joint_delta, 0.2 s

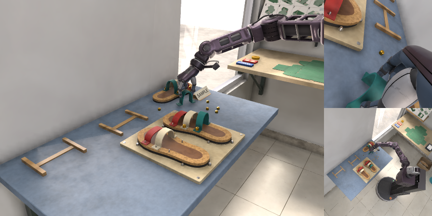R joints 76 63 -101 66 125 -38 -52, 547 -376 48, 1 1 -100, 83 56 1, 26, tips 12 11 104, 12 64 105, 5 37 58, -8 34 52, -17 33 47. Torso joints 721. Base. Camera 521 714 513, 10 -89 -44, -99 -12 2

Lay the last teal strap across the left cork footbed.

R566502456593421515614485t500511499i501489498m500500498r500500499l500500498 T498 B500500500
